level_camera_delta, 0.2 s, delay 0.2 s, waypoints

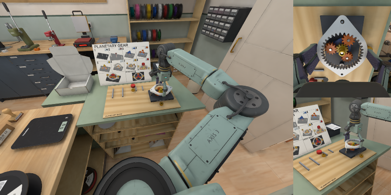R 98 423 505, 0 100 0, 17 0 -99, 111. Camera 491, 0 70 71, 100 0 0

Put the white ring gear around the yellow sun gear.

R500508500500499501494
